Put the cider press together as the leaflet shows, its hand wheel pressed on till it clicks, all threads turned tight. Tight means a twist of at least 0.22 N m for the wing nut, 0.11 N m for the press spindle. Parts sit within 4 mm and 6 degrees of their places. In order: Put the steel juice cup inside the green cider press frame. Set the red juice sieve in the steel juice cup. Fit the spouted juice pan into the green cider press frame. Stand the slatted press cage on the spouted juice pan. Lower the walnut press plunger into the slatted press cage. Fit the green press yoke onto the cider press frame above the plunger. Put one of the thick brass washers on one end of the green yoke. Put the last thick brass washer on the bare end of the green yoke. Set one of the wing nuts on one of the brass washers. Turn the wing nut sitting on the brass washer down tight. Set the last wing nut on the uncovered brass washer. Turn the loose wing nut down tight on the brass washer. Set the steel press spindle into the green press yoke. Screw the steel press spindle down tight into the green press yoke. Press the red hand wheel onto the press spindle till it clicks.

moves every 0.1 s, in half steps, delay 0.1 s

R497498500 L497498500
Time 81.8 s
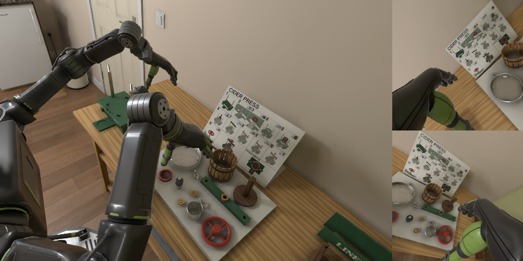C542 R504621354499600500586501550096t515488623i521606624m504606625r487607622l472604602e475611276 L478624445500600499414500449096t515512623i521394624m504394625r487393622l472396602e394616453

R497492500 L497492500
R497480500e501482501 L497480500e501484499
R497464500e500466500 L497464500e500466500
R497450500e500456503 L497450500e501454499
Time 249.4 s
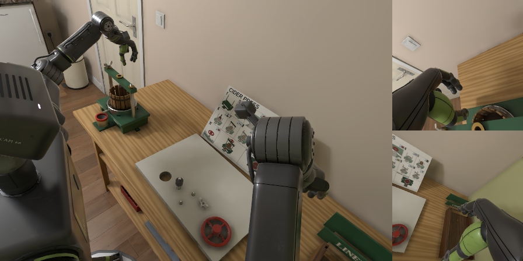C542 R554600315499600499590501543096t515488623i521606624m504606625r487607622l472604602e518589239 L435635507500600501448501414039t515480625i524426625m506426625r490460566l478461559e374622439

L590492412
L590494412500504500500
L587498412
L588502409497504500500
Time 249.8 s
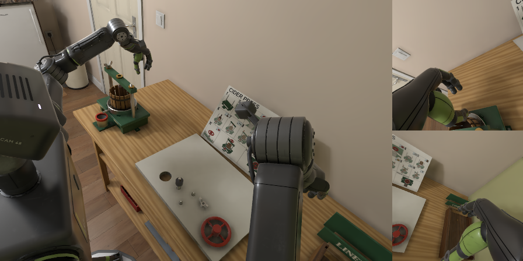C542 R554600315499600499590501543096t515488623i521606624m504606625r487607622l472604602e518589239 L452635491500600501447501415039t515480625i524426625m506426625r490460566l478461559e377621440

L583506407497504500500e538482509
L582510406500504500500e541478510
L579516406500504500500
L575524404500506500500
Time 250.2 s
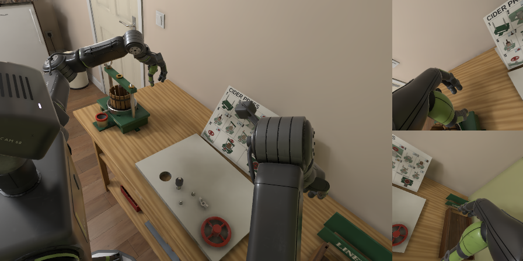C542 R554600315499600499590501543096t515488623i521606624m504606625r487607622l472604602e519589239 L473637469500600501444501417039t515480625i524426625m506426625r490460566l478461559e386617442

L570532404
L564538403500504500500
L558546403500506500500e559490504
L554554404499506499500
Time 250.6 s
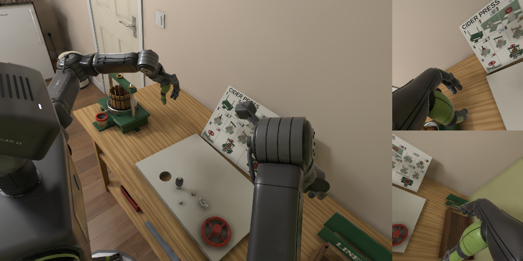C542 R554600315499600499590501543096t515488623i521606624m504606625r487607622l472604602e518589239 L488645449500600501441501419039t515480625i524426625m506426625r490460566l478461559e398615444

L548558404499506499500
L547562405500506500500
L547564405500506500500
L548564407500506500500e586508488
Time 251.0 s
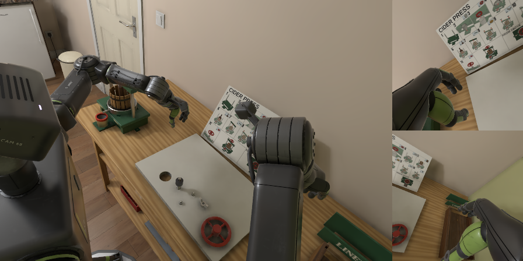C542 R554600315499600499590501543096t515488623i521606624m504606625r487607622l472604602e518589239 L499659428500600501438501422039t515480625i524426625m506426625r490460566l478461559e412615444

L549562408500508500500e590512481
L552564408500510500500e595518475
L555562411499512499500e591524467
Re500502503 L559560413499512499500e592526462
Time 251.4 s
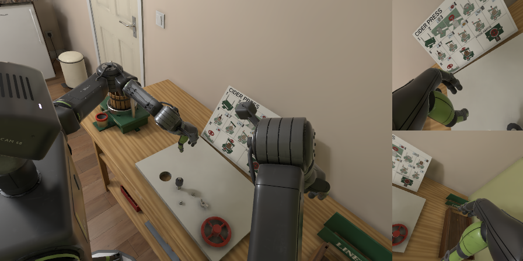C542 R554600315499600499590501543096t515488623i521606624m504606625r487607622l472604602e518589239 L509671411500600501434501425039t515480625i524426625m506426625r490460566l478461559e432618440

L556560413500512500500e591532454
L555556408499510499500e587530447
L550564405500508500500e586540437
L544558408e579540432
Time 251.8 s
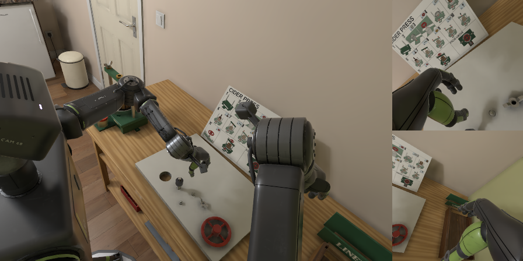C542 R554600315499600500590501543096t515488623i521606624m504606625r487607622l472604602e518589239 L523686389500600500427500432039t515480625i524426625m506426625r490460566l478461559e451624431

L533546423500504497500e560532441
L520534442
L510518469
hold
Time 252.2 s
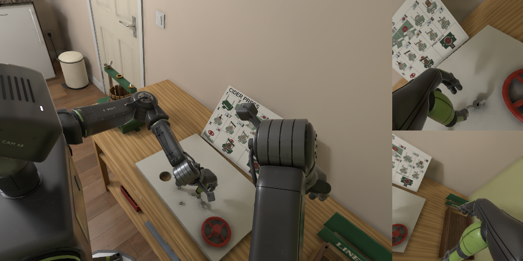C542 R554600315499600500590501543096t515488623i521606624m504606625r487607622l472604602e518589239 L529696373500600501425500433039t515480625i524426625m506426625r490460566l478461559e464631418

hold
hold
L497498500
hold
L496498501
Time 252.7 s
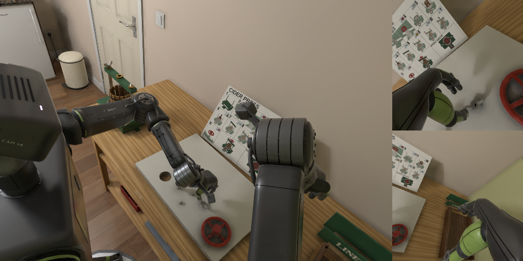C542 R554600315499600500590501543096t515488623i521606624m504606625r487607622l472604602e518589239 L530696373501600500425501433039t515480625i524426625m506426625r490460566l478461559e465632417

L496500504
hold
hold
hold
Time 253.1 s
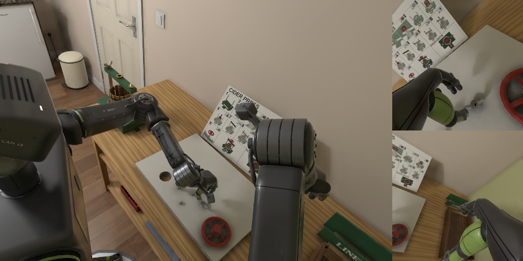C542 R554600315499600500590501543096t515488623i521606624m504606625r487607622l472604602e518589239 L529697373501600500425501433039t515480625i524426625m506426625r490460566l478461559e465632418

L498500491
L498504480
L500510476
L500514479
L498526489
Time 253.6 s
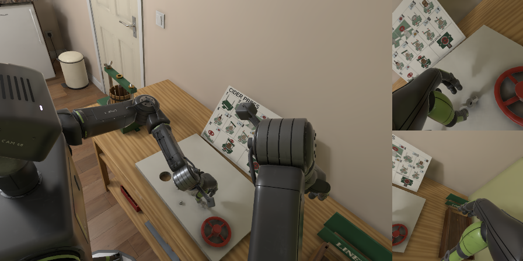C542 R554600315499600500590501543096t515488623i521606624m504606625r487607622l472604602e518589239 L530698370500600500425501433039t515480625i524426625m506426625r490460566l478461559e467633415

L497538497
L497532503
L497518503
L499506501500500500500
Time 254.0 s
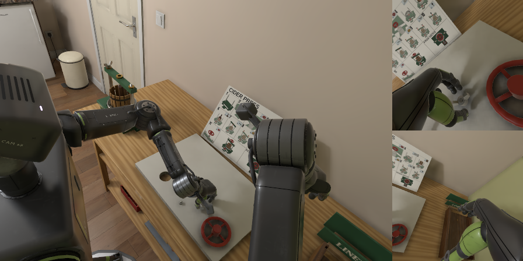C542 R554600315499600500590501543096t515488623i521606624m504606625r487607622l472604602e518589239 L530705368500600500425500433039t515480625i524426625m506426625r490460566l478461559e467638413

hold
hold
Lt500493500i500505500m500505500
hold
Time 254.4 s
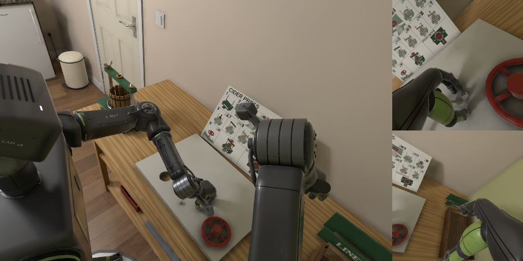C542 R554600315499600500590501543096t515488623i521606624m504606625r487607622l472604602e518589239 L530706369500600500425500433039t515480625i524426625m506426625r490460566l478461559e467638413

Lt500494500i500505500m500505500
Lt500495500i500505500m500505500
Lt500495500i500505500m500505500
Lt500495500i500506500m500505500
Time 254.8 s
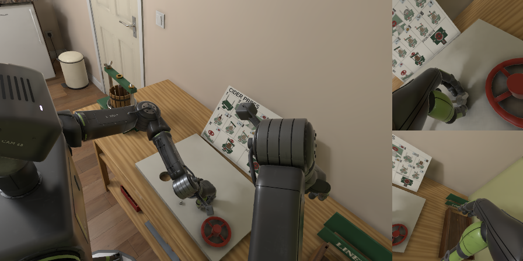C542 R554600315499600500590501543096t515488623i521606624m504606625r487607622l472604602e518589239 L530706369500600500425500433025t515473625i524432626m506432625r490460566l478461559e467638413

Lt500495500i500506500m500505500
Lt500495500i500506500m500505500
Lt500499500i500501500m500505500
Lt500493498i499503499m500502499
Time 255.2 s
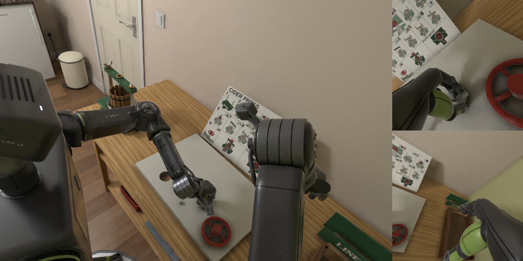C542 R554600315499600500590501543096t515488623i521606624m504606625r487607622l472604602e518589239 L530706369500600500425500433015t515468625i524439626m506438626r490460566l478461559e467638413

Lt501486495i498506497m500504497r500500497l501500498
Lt502481493i498509497m500507496
Lr500500497l501500497
Lm500509496r500500497
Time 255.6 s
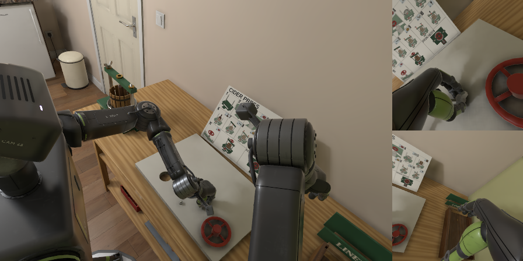C542 R554600315499600500590501543096t515488623i521606624m504606625r487607622l472604602e518589239 L530706369500600500425500433013t515466624i524439625m506438625r490460564l479461558e467638413

Li499509497r500500497l500500498
Lr500500497l500500498
hold
L497496500r500499497l500499498
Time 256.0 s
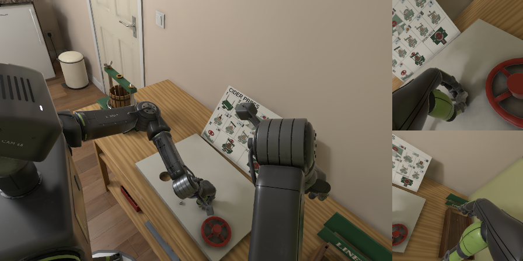C542 R554600315499600500590501543096t515488623i521606624m504606625r487607622l472604602e518589239 L530706369500600500425500433012t515466624i524440625m507438625r490460560l479461555e467638413

L496478501e500480506
L491458508l500499498
L476448530500502500500t501486496i498507498m499508497r499499498l500499498
L457446551t501489497i498506499m499507498
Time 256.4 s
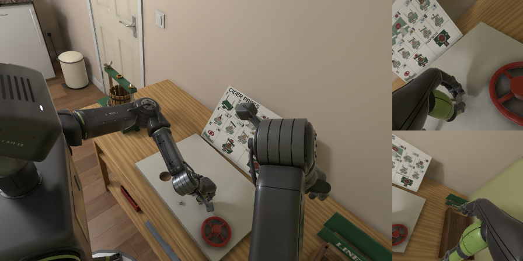C542 R554600315499600500590501543096t515488623i521606624m504606625r487607622l472604602e518589239 L529700370500600500425500434012t515466624i524440625m507438625r490459558l479459552e467635414

L440440572500502500500i499506498r500499499l500499499
L431434582500504500500t502487496r500498499e419454574
L427432586500504500500t502485495i499507497m500507496e405454574
L427432586499504501500t502483494i498507497m500508496e391458567
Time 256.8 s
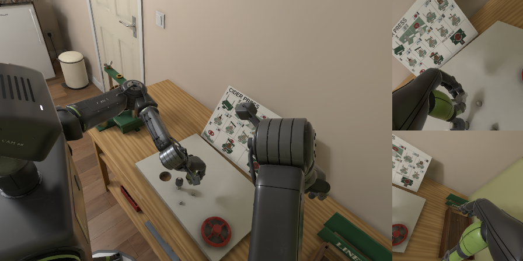C542 R554600315499600500590501543096t515488623i521606624m504606625r487607622l472604602e518589239 L516687386501600501424501435013t515467624i524440625m506438626r490457556l478458551e454627429

L427434586499504501500i498508497e383462558
L427434586501504501500i498508498
L430434586500504500500t501486495i499507498
L427438586500504500500t502484495i499508498
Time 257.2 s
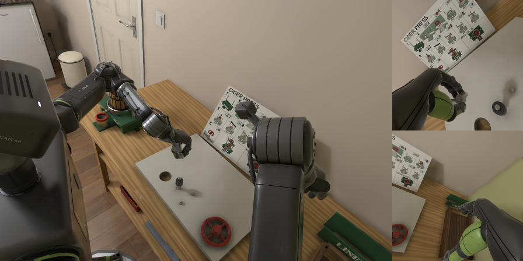C542 R554600315499600500590501543096t515488623i521606624m504606625r487607622l472604602e518588239 L501673405500600501422501438012t515466624i524440625m507438625r490457556l478458551e429619441

L427436586500504500500
L428434585501504501500t502483494
L427436586501504501500m499509496
L427438586499506501500
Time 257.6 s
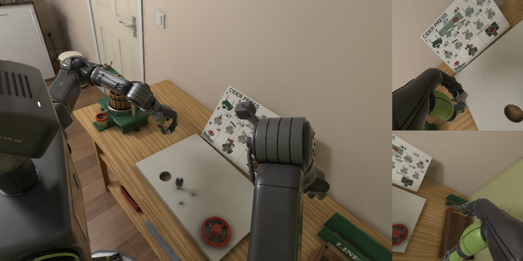C542 R554600315499600500590501543096t515488623i521606624m504606625r487607622l472604602e519588239 L486660424501600501420501440012t515466624i524440626m507438625r490457556l478458551e400617445

L427442586500506500500
L424444589500506500500
L424446589500506500500e429526475
L424448589501506501500e446524476
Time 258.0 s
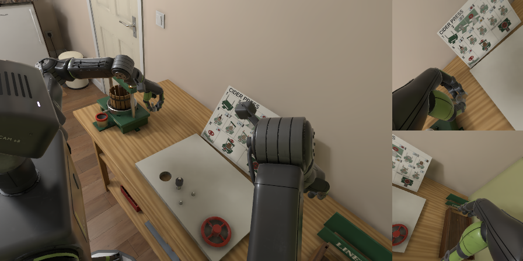C542 R554600315499600500590501543096t515488623i521606624m504606625r487607622l472604602e519588239 L470648443501600500418501443012t515466624i525440626m506438625r490457556l478458551e377621440

L424452592501506501500e457520479
L424456595500506500500e466514482
L422470593e474516483
L422480590e481514488
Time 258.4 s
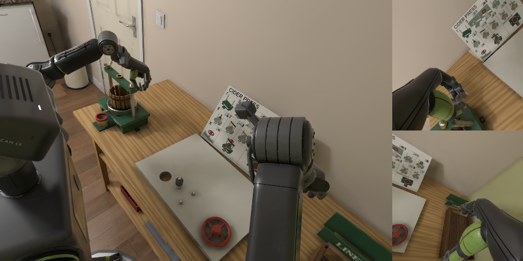C542 R554600315499600499590501543096t515488623i521606624m504606625r487607622l472604602e518589240 L453638464501600500415501447012t515466624i525440626m506438625r490457556l478458551e367625435

L435490574503502500500
L453498555
L476504527
L493506507
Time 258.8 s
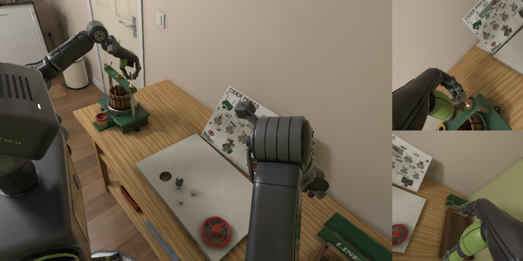C542 R554600315499600499590501543096t515488623i521606624m504606625r487607622l472604602e518589240 L441637479501600500415501447012t515466624i524440626m506438625r490457556l478458551e364627433

L500506497
L500506497
hold
hold
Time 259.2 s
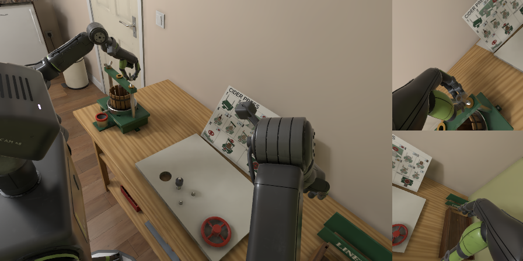C542 R554600315499600499590501543096t515488623i521606624m504606625r487607622l472604602e518589239 L441639480500600501415501447012t515466624i525440626m506438625r490457556l478458551e363628433

hold
hold
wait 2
L500496494
hold
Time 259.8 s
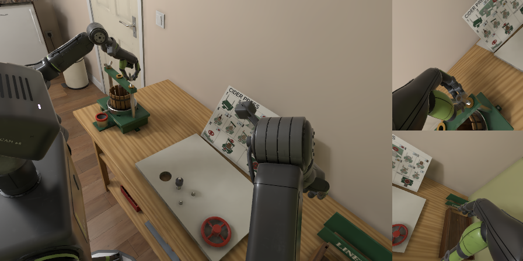C542 R554600315499600499590501543096t515488623i521606624m504606625r487607622l472604602e518589239 L441639480500600501415501447012t515466624i525440626m506438625r490457556l478458551e363628433

L500496494
L499496496t502484495i498509497
hold
hold
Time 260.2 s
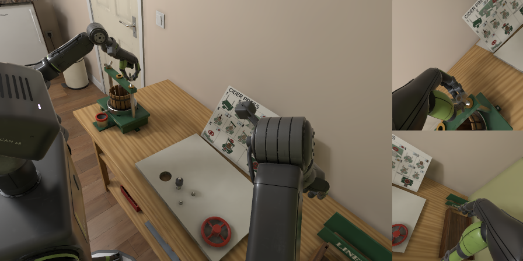C542 R554600315499600499590501543096t515488623i521606624m504606625r487607622l472604602e518589239 L441639479501600501415501447012t515466624i524440626m506439625r490457556l478458551e363628433

L497508497t503477492i497511496m499511495
L497518497t503476491i497512495m499512495
L499518496t503475490i497513495
L500512497i498513495
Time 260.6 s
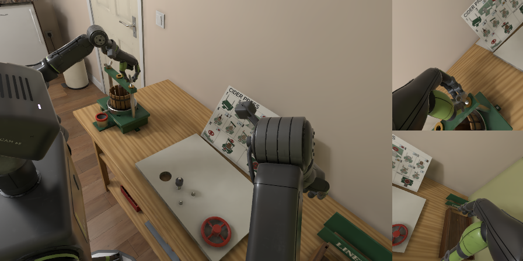C542 R554600315499600499590501543096t515488623i521606624m504606625r487607622l472604602e518589239 L441642479500600501415501447012t515466624i523440625m505439625r490457556l478458551e362628432

L499504499
hold
hold
hold
L500498497500504500500
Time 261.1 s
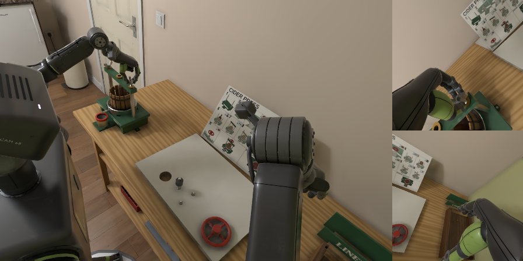C542 R554600315499600499590501543096t515488623i521606624m504606625r487607622l472604602e518589239 L440643479500600501415501447011t515466624i524440625m505439625r490457556l478458551e361628432

L500500497500510500500
L500502497500516500500
L499502499500518500500
L499500496500518500500
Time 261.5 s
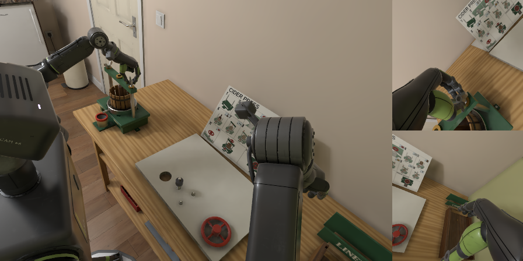C542 R554600315499600499590501543096t515488623i521606624m504606625r487607622l472604602e518589239 L441644479500600501411501455011t515466624i524440625m505439625r490457556l478458551e361628432

L499500496500516500500
L500502497500516500500t502476490m500513494
L500502497500518500500
L500502497500518500500
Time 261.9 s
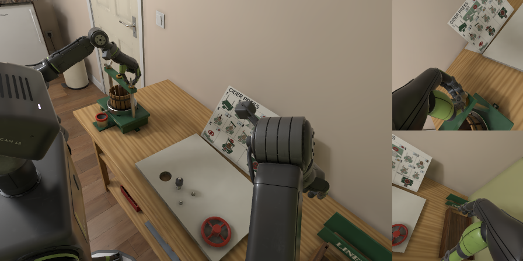C542 R554600315499600499590501543096t515488623i521606624m504606625r487607622l472604602e518589239 L441645479500600500406500465011t515466624i524440625m505439625r490457556l478458551e362628432

L500502497500518500500
L499500496500518500500
L500500497501518499500
L500500497500512500500t502479492i498510496m501511495
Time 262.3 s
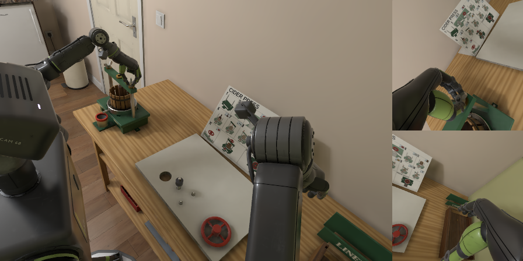C542 R554600315499600499590501543096t515488623i521606624m504606625r487607622l472604602e518589239 L440646479500600500403500478011t515466624i524441625m505439625r490457556l478458551e363628433

L500500497500506500500t501482494i498509497m501509496
Lt501479493i498510497m500510496
Lt501476491i498511496m500511495
Lt501475490
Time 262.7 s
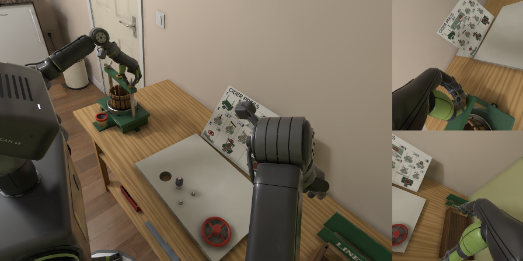C542 R554600315499600499590501543096t515488623i521606624m504606625r487607622l472604602e518589239 L441646479501600500401501484012t515467624i524441625m506439625r490457556l478458551e364627433

L500498497
Lt502475490m499512495
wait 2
L500496497
hold
